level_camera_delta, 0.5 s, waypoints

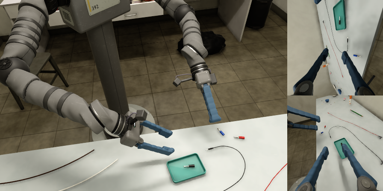R 29 626 393, 80 60 0, 0 0 -100, 50. L 199 621 480, 20 55 -81, 16 80 58, 50. Camera 740, -6 71 70, 100 8 0

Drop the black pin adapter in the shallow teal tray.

done
